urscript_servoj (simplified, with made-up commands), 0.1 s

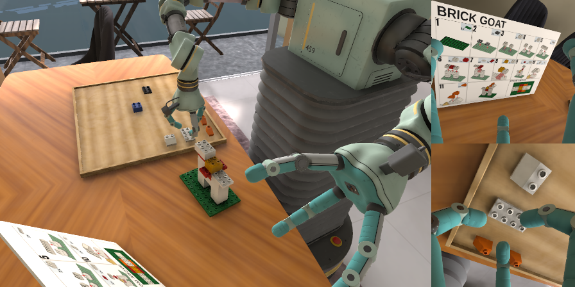R joints 94 33 -114 114 -119 81 -28, 435 -143 786, 0 0 -100, -8 -100 0, 42, tips 0 -29 133, 25 15 132, -25 14 132. L joints -37 97 38 130 -161 54 23, 538 399 1049, 92 -2 -39, 30 -57 76, 142, tips 0 82 147, 71 -41 147, -71 -41 147. Torso joints 287. Base. Camera 718 524 1345, -38 -66 -65, -88 47 4
right: servoj([1.6411, 0.5784, -1.9936, 1.9825, -2.0827, 1.4124, -0.4845])
right: rq_move(179)
right: set_thumb([0.000, -0.029, 0.133])
right: set_index([0.025, 0.015, 0.132])
right: set_middle([-0.025, 0.014, 0.132])
left: servoj([-0.6424, 1.7012, 0.6560, 2.2741, -2.8097, 0.9371, 0.4084])
left: rq_move(0)
left: set_thumb([0.000, 0.082, 0.147])
left: set_index([0.071, -0.041, 0.147])
left: set_middle([-0.071, -0.041, 0.147])
set_torso([0.287])
set_base([0.000, 0.000, 0.0000])

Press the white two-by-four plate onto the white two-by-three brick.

right: servoj([1.5865, 0.5681, -2.0086, 1.9550, -2.1247, 1.3804, -0.4591])
right: set_thumb([0.000, -0.030, 0.133])
right: set_index([0.026, 0.015, 0.132])
right: set_middle([-0.025, 0.015, 0.132])
set_base([0.000, 0.000, 0.0003])
